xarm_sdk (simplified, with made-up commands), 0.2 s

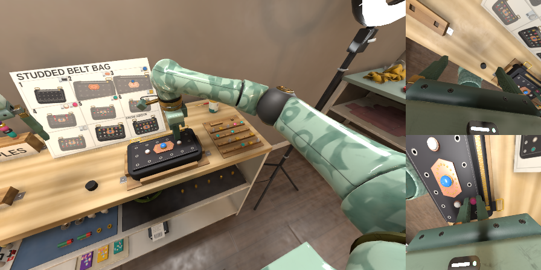R 573 -81 915, 0 1 -100, 100 0 0, 14. L 563 309 1020, 0 0 -100, 35 -94 0, 110. Base. Camera 184 -30 1280, 67 -27 -70, -37 -93 0
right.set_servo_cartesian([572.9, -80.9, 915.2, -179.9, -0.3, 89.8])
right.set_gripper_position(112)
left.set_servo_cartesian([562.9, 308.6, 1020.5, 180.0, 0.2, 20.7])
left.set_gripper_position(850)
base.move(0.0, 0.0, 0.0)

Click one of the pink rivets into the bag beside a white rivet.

right.set_servo_cartesian([572.7, -80.5, 913.5, -179.9, -0.4, 89.8])
right.set_gripper_position(189)
left.set_servo_cartesian([562.6, 308.6, 1020.5, 180.0, 0.2, 20.7])
